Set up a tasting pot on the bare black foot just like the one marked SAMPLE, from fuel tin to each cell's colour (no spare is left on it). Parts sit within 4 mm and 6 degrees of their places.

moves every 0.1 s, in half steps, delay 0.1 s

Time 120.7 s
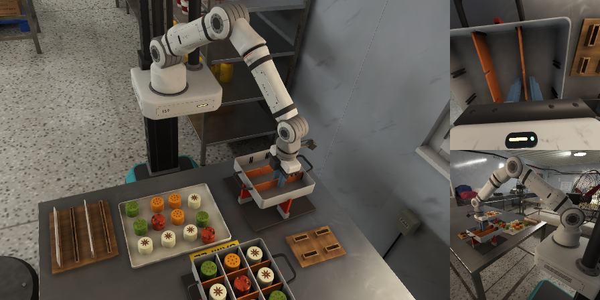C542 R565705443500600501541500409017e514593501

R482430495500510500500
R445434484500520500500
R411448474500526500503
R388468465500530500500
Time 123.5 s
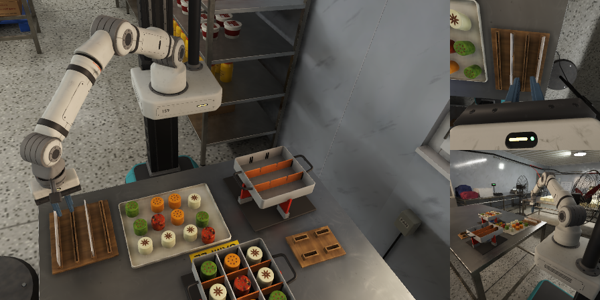C542 R403703396501600501412501452020e430610476

R472558489500516500500
R488542496498510500500
R496524500498506502500
R500510500
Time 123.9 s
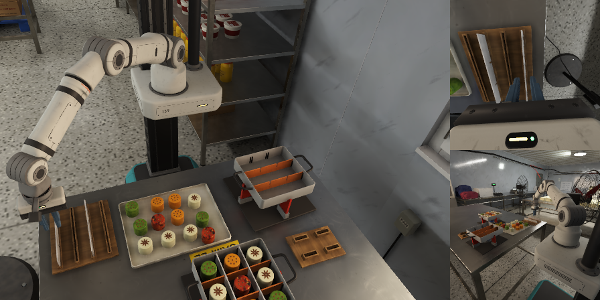C542 R397714395501600501408501462020e427618474

hold
hold
hold
hold
R502510500
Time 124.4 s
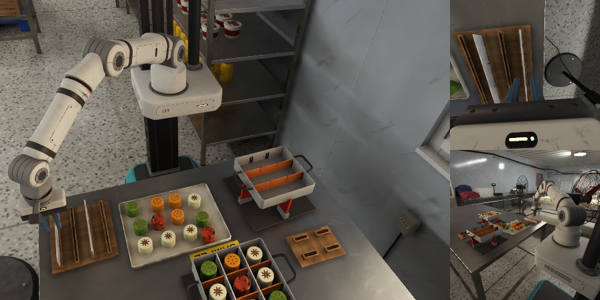C542 R397715395500600500407500462020e428618474

R502522500
R502534498
R502540498
R502538500
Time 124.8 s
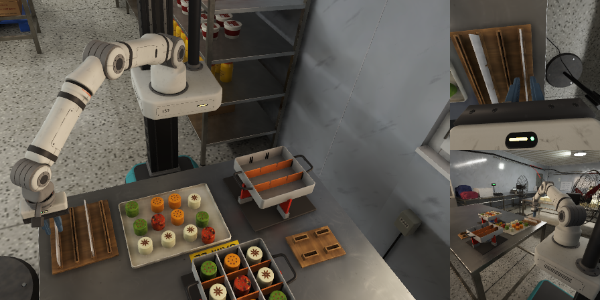C542 R397720394500600500407500462020e427622472

R500526500
R500514500
hold
hold
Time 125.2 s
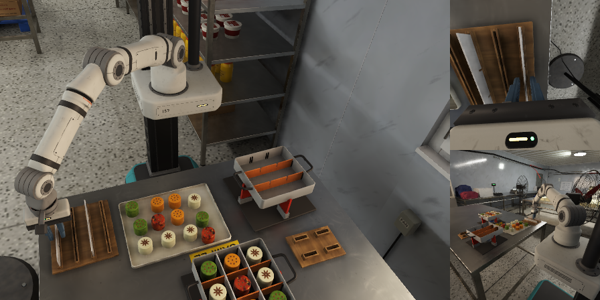C542 R397725394500600501407500462020e427625472

R500498500498500500479
hold
hold
hold
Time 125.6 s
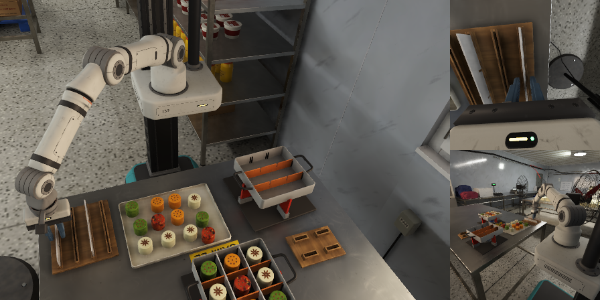C542 R397725394500600500407500462015e427624472

hold
hold
hold
hold
R500486502
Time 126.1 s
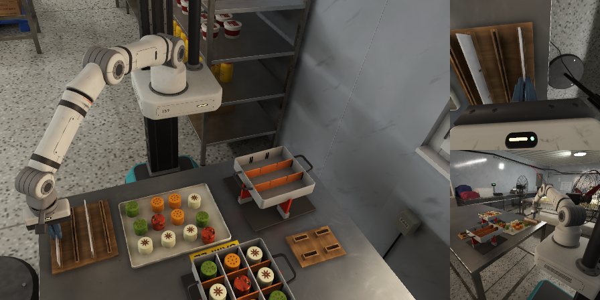C542 R397725394500600500407500462002e427624472

R502466502
R508438504
R520418507
R547408516
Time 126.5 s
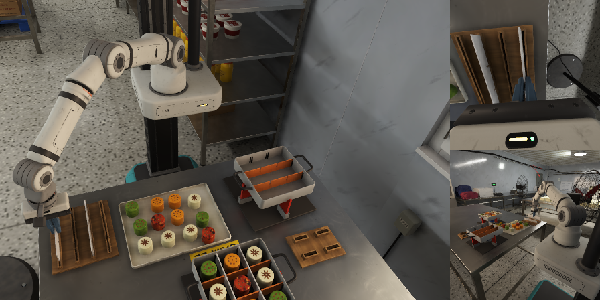C542 R399714395500600499407500462002e429615474

R573410525
R593426532
R604442538
R612458539502498498500
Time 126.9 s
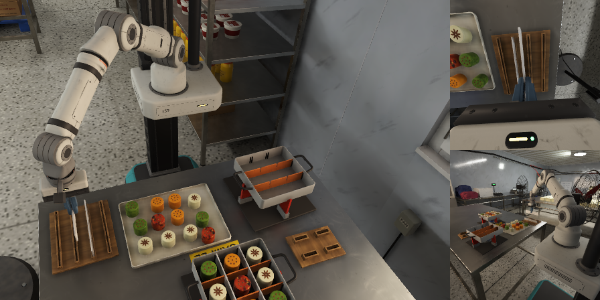C542 R418698401499600499407499462002e440596481

R616466541
R618476541
R620482541
R620486543
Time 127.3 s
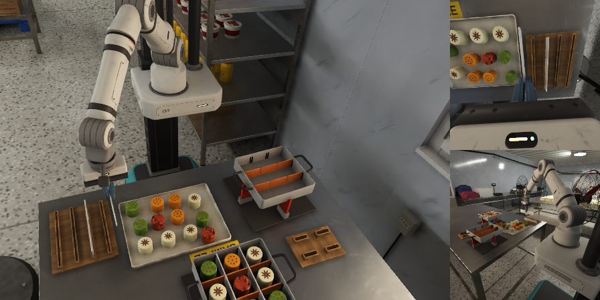C542 R444692409500600500408500462002e453585489

R618490543
R618494543
R620496541500498500500
R620498541
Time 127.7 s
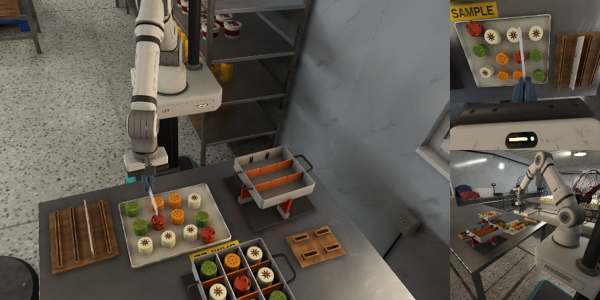C542 R469691418500600500408500461002e465578495

R620498543
R618498543
R618498543
R618500541502498498500
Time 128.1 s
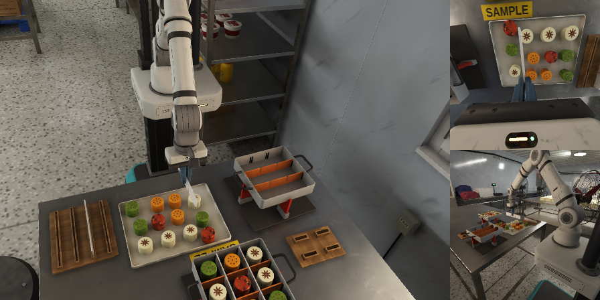C542 R495691427499600500408499461002e477576499

R620500541
R620498541
R620498543
R618498543
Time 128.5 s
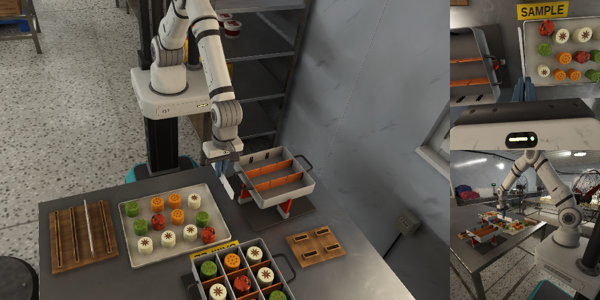C542 R522691436500600500408500460002e490577503

R616500541
R612500539
R604500536500498498500
R581506531
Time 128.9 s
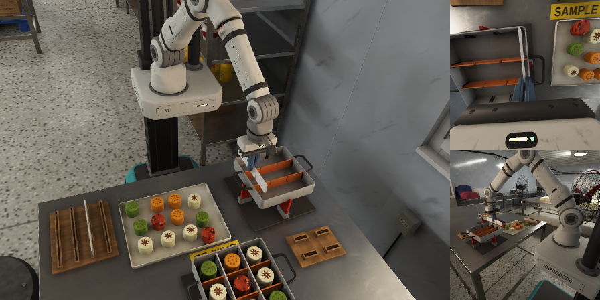C542 R546691444500600500409500460002e501580506

R557510522
R530510511
R512510504500500500500
hold
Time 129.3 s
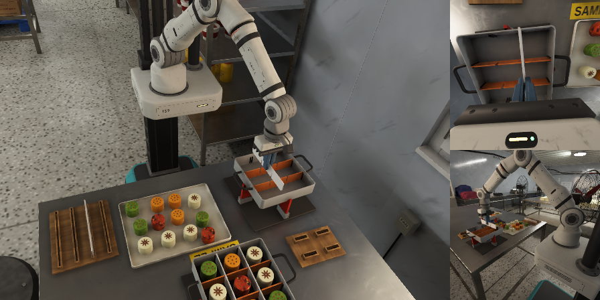C542 R554693446500600500409500459002e506582507

R500500500
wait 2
R498506500
R498514498
R498518498
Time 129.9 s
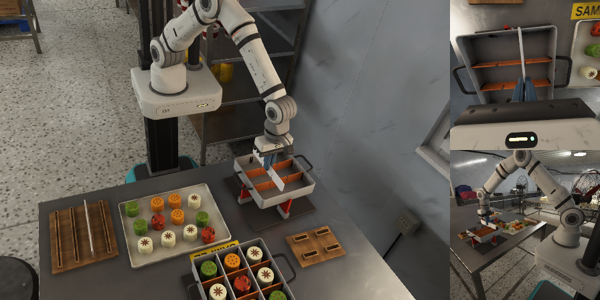C542 R554695446500600500409500459002e507583506

R498518498
R498518500
R500520502
R500524502
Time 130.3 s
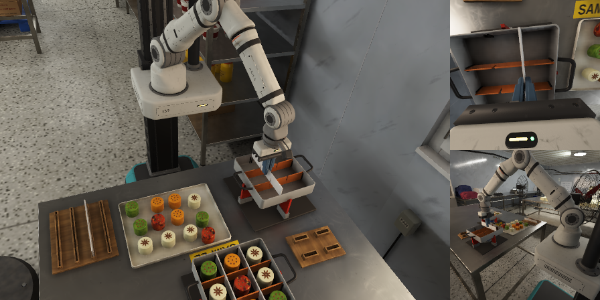C542 R554699446500600500409500459002e508585504

R500530500
R500530500
R500524500
R500512500
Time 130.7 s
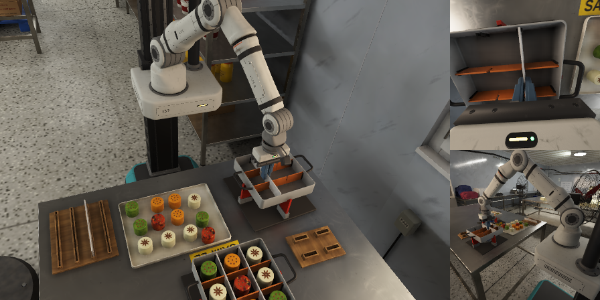C542 R554705446500600500409500459002e509588502

hold
R498500500
hold
R500500502500500500516
hold
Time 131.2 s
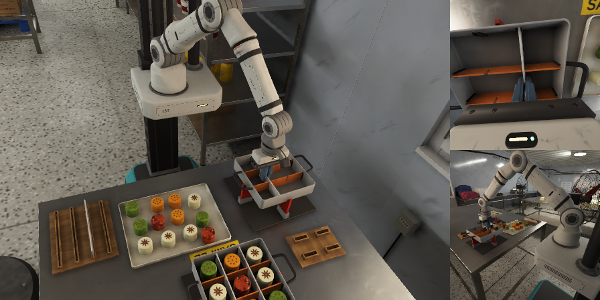C542 R554706446500600500409500459002e509588502

hold
hold
hold
hold
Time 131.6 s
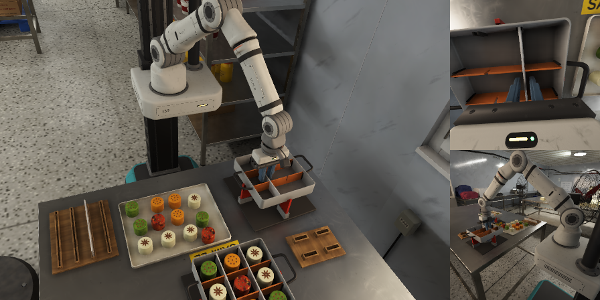C542 R554706446500600500409500459018e509588502

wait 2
R500486500
R498468498
R492440498
R482424495
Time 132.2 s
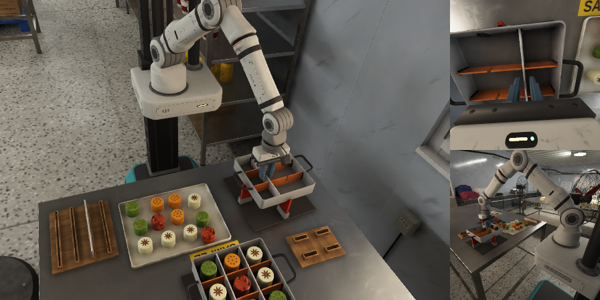C542 R553700446500600500409500459018e507585504

R449424484
R415436471
R392454462
R384472461500502502500
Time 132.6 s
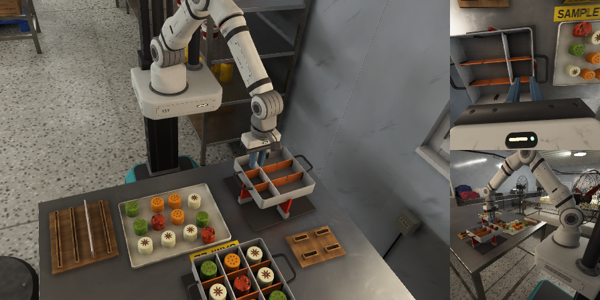C542 R537686441501600500409501459018e496576507

R382488459
R380494459
R380498461
R380500461
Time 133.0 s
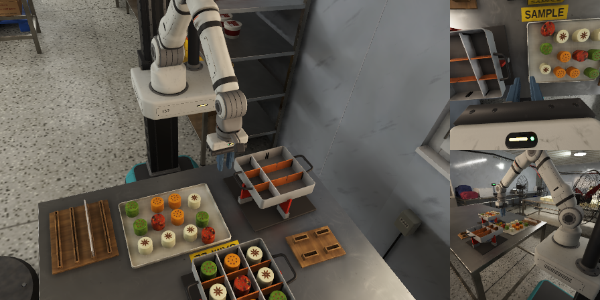C542 R511684432500600500408500460018e483573505

R382500459
R380500459
R380500461500502502500
R380500461
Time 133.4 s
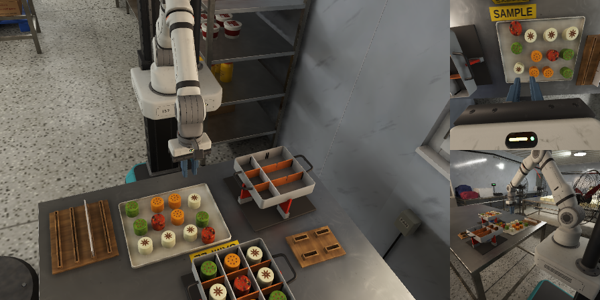C542 R485684424500600500408500460018e472574501

R382502459
R382504459
R382508461
R382514461498502500500
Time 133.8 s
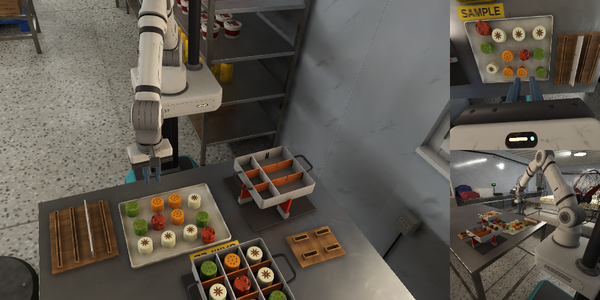C542 R459685416500600501408500461018e461578495

R382522461
R384530461500502502500
R388542463
R396554464
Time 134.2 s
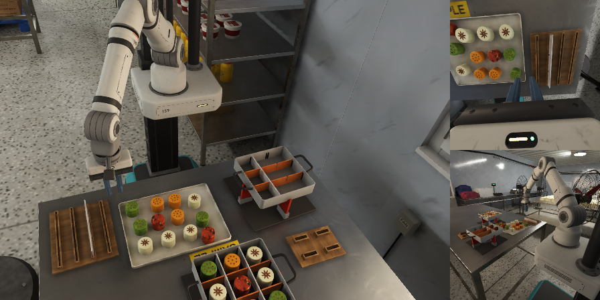C542 R434692408500600501408500462018e448587487

R411572470
R431582477
R457578486
R480564493
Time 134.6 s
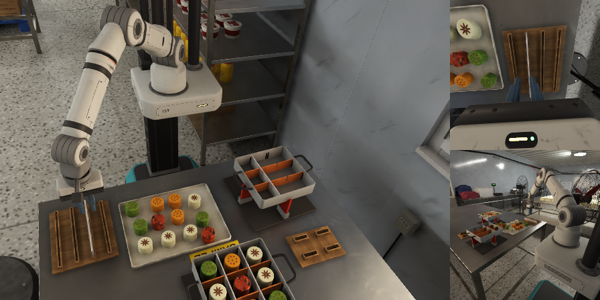C542 R419708403500600501408500462018e440600479

R492544496
R498526500498502500500
R500510500
hold
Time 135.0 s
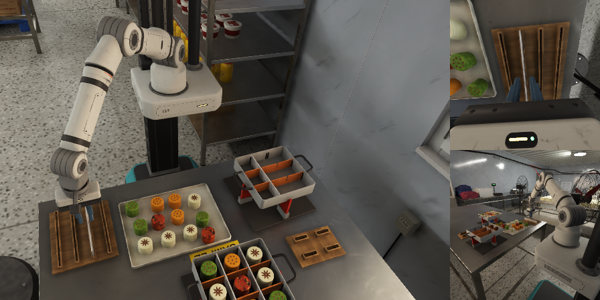C542 R417715403500600500407500463018e438604477

R502500500
hold
hold
hold
R500510500
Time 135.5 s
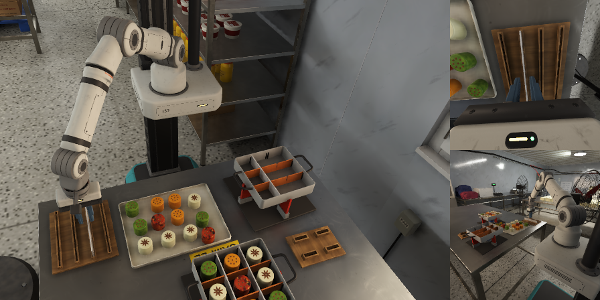C542 R418715403500600500407500463018e438604477

R500522500502500500500
R500534500
R500540500
R500536500
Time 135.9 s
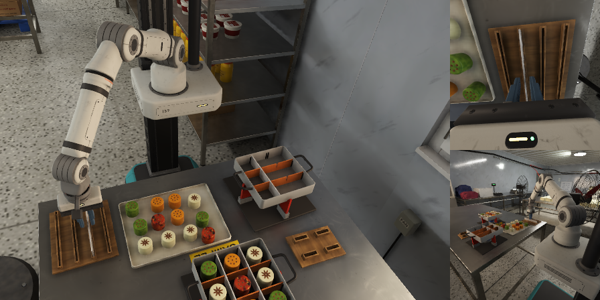C542 R418721403500600501407500463018e438608475

R500526500
R500514502
hold
hold
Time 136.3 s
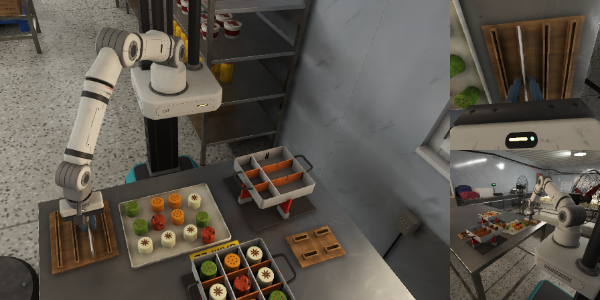C542 R418725403500600501407500463018e438610474

R500500500500498500481
hold
hold
R500498500
hold
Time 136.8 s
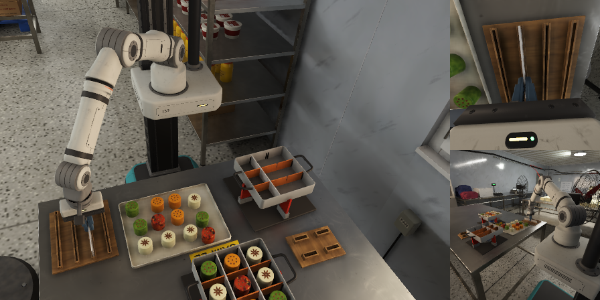C542 R418725403500600501408500462003e438610474

hold
hold
hold
R500496500
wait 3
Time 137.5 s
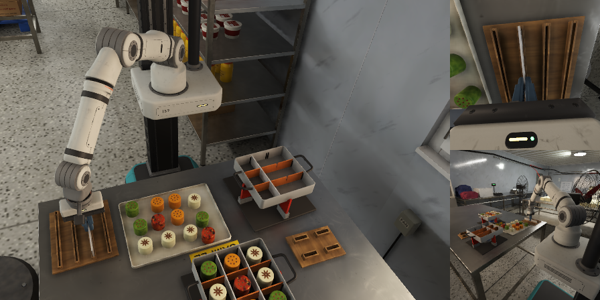C542 R418725403500600501408500462002e438610474

R500482500
R502462500
R510436504
R522416511
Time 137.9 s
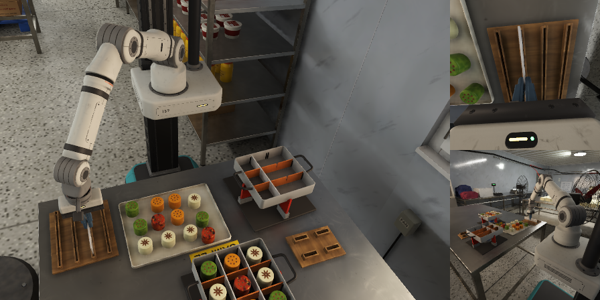C542 R419718403500600500408500462002e439605476

R551406520
R577408529
R599426534
R610444538
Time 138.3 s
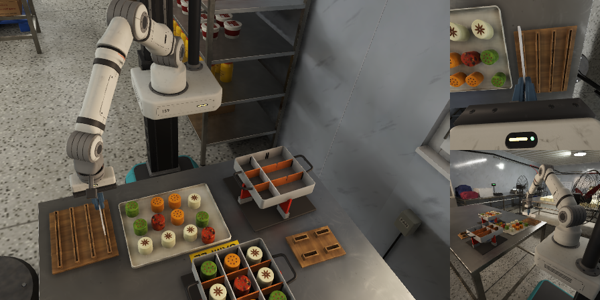C542 R434699408499600500408500462002e448590485

R618460541500498498500
R622468543
R622476545
R622484545
